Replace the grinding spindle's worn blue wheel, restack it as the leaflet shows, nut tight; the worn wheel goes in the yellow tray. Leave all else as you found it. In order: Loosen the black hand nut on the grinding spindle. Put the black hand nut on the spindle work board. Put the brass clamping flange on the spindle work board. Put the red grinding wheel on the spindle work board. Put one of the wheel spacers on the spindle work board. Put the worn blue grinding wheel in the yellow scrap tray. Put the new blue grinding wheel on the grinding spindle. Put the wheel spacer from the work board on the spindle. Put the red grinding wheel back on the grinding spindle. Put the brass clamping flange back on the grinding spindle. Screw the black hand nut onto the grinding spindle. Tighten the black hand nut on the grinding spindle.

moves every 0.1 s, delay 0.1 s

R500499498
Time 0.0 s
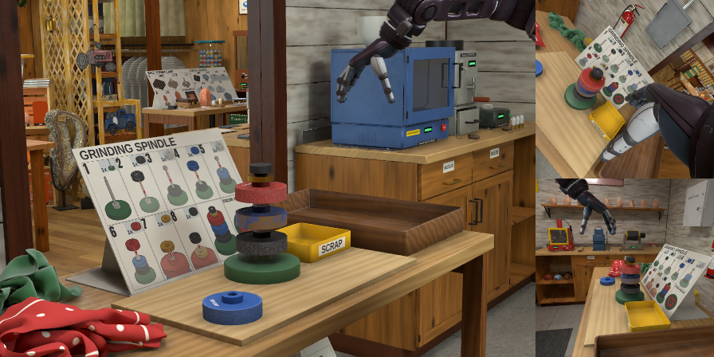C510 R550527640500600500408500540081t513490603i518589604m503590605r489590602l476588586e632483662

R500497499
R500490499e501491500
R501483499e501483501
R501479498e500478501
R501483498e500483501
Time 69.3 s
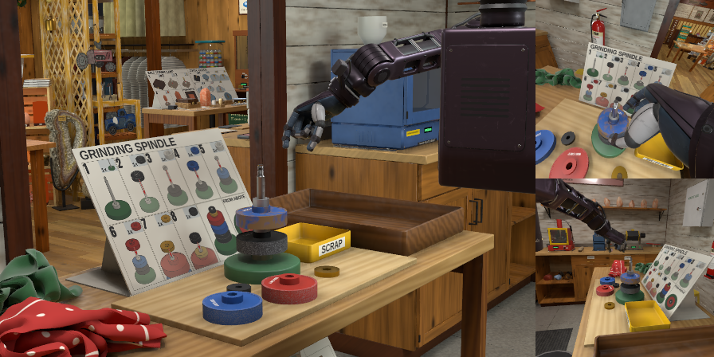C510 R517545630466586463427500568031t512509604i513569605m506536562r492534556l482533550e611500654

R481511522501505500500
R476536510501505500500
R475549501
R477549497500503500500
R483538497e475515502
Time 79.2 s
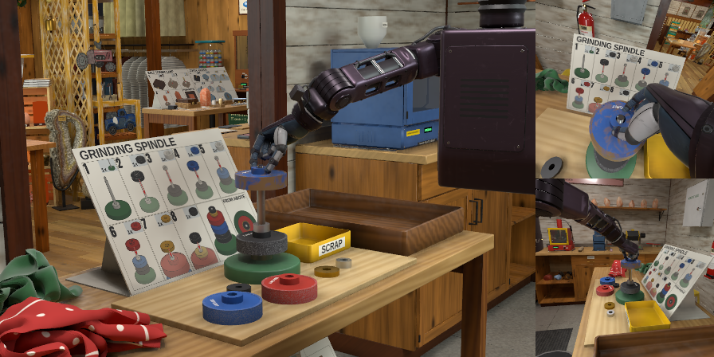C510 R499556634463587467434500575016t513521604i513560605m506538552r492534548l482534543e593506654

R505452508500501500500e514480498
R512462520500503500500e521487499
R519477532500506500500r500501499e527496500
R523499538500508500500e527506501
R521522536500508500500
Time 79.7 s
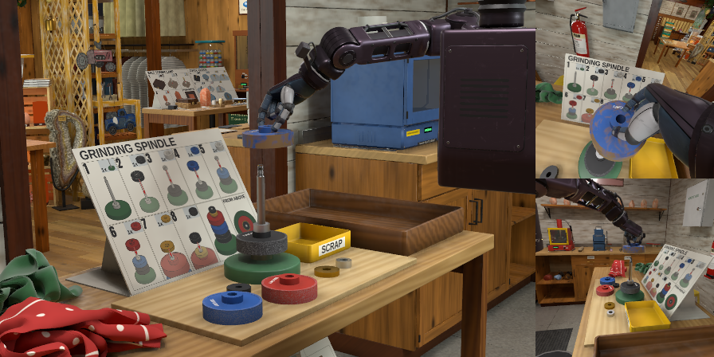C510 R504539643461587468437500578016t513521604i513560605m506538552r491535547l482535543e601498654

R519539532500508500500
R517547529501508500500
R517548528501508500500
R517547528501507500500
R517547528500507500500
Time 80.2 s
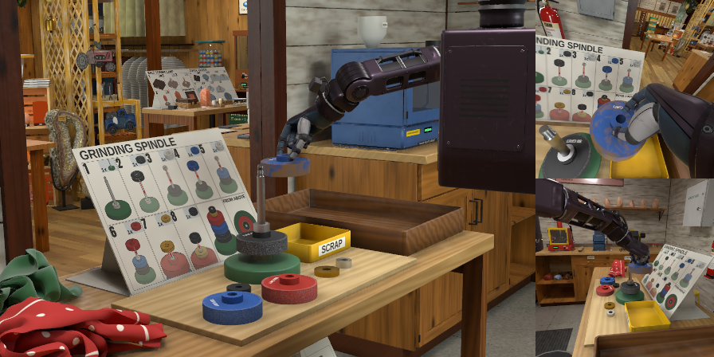C510 R512559659457587474448500585016t512521604i513560605m506538552r491535547l482535542e609507655

R517546528500508500500e504515500
R516544527500508500500
R515542525501507500500
R513536521501506500500
R510526515500504500500
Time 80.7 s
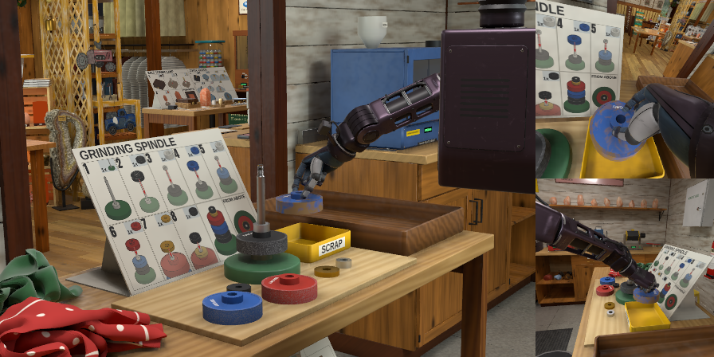C510 R519580673455587479458500591016t512521604i513560605m506538552r491535547l482535542e611515655

R506514508500503500500
R503505503t507536483r500501500
hold
hold
hold
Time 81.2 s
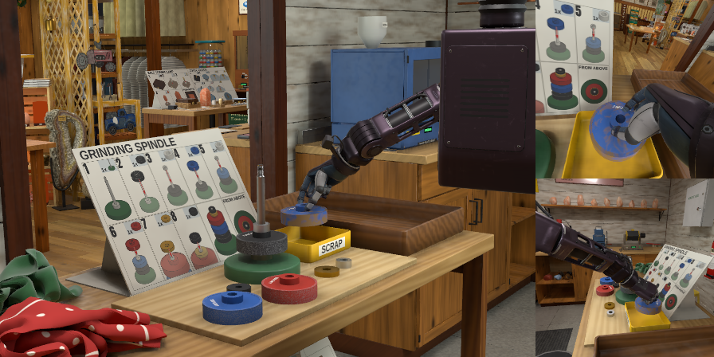C510 R522586676454587480461500592016t514520604i513560605m506538552r492536547l482535542e611518655

R499507494
R499516490
R499525490
R500527494
R501526497
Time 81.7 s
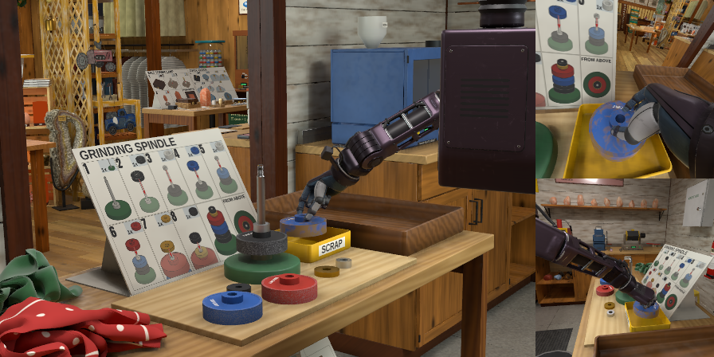C510 R521593674454587480461500592016t514520604i513560605m506538552r492536547l482535542e609521655

R501520499e494511499
R500514499e495507499
R500509499e495503500
hold
hold
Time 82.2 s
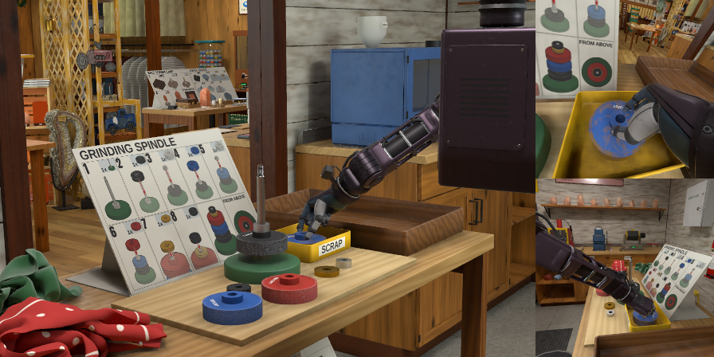C510 R521601674454587480461500592016t514520604i513560605m506538552r492536547l482535542e606526654

R501500499
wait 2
Rt501520494i502480494
Rt499500500i500499500
R500499499t500498500i500502500
R500498499t500496500i500504500
R500492499t500488499i500510500m500499502r500500501l500500501
R500485497t499488500i500511500m500499505r500497503l500499502
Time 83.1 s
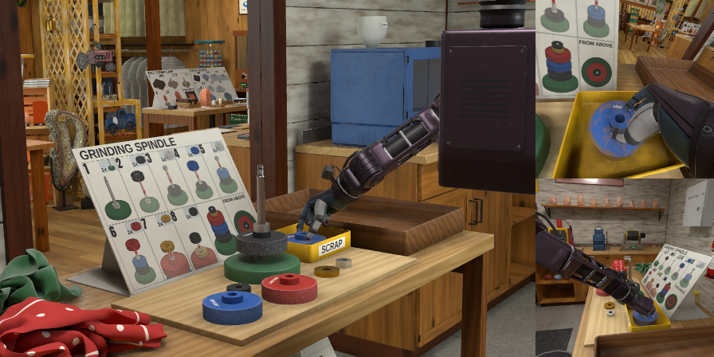C510 R521601674454587481461500592022t514517604i513564605m506538552r492536547l482535542e606526654

R500477491500498500500t499493500i500505500r500499504l500498505
R499473481500496500500m500500505r500499503l500499503
R499473467500493500500t499501500i499498500m500500505r500500505
R498476453500491500500l501500501
R498480445500490500500m500500503r500500504
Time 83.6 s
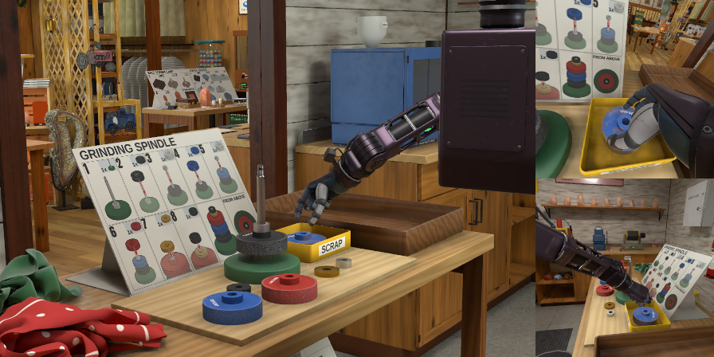C510 R521591666455587478456500590033t513508604i513571605m506537560r492534553l482533546e610521655

R497481443500489500500l500500501e503495500
R497481443500489500500l500500501e500493501
R497481443500488500500l500500501
R495484442499488500500l501499502
R492487442499488500500l500500501
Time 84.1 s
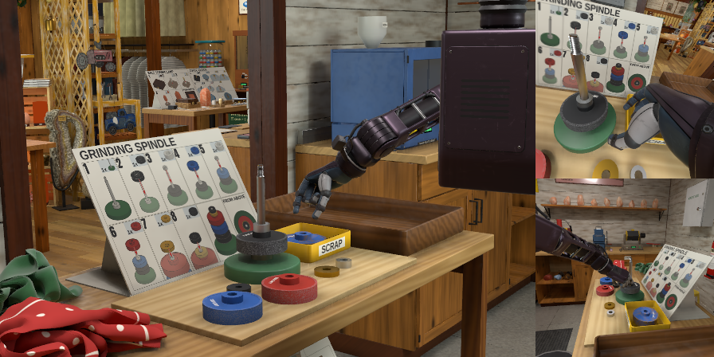C510 R521582639460587471441500581033t513508604i512570605m506537562r492534556l482533548e611519655

R486493442499488500500l500500501
R482498443500488500500l500500501e460503500
R476505446500488500500
R473510448500488500500
R470515450500488500500
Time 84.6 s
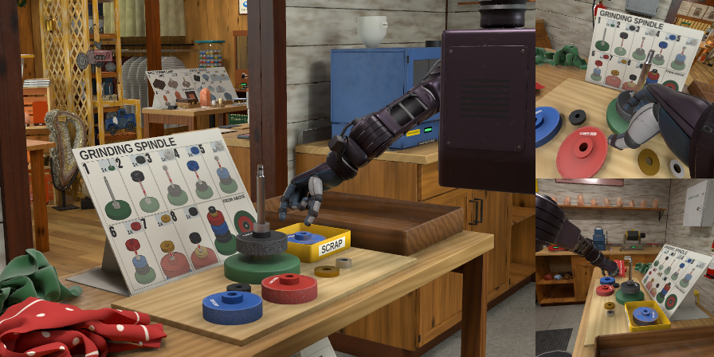C510 R513580613466587464427500568033t513508604i512570605m506537562r492534556l482533550e596520655

R468517452500488500500e448515486
R467518453500489500500e449516482
R467518454500489500500e452513480
R470517456500490500500e457516477
R472515460500491501500e462513477
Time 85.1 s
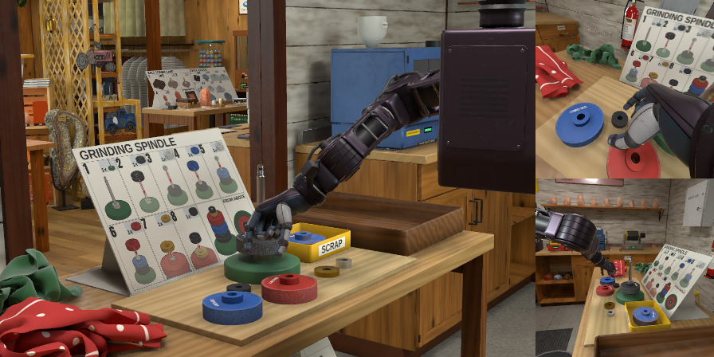C510 R498589590474587458415500553033t513508604i512570605m506537562r492534556l482533550e572528647

R479512468500493501500
R485508478500495501500
R493504488
R497501495500499500500
hold
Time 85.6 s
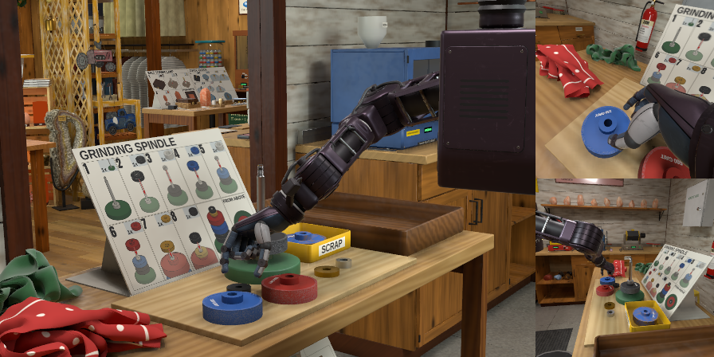C510 R491593579477587455411500545033t513508604i512570605m506537562r492534556l482533550e559533639

hold
hold
R497509494t500505500i500496500
R493519489t500513499i501488499m500500498r500500498l500501499
R491524486t500506500i501494500m499500500r500500499l500501500
R492521487t500498500i500503500e491516486
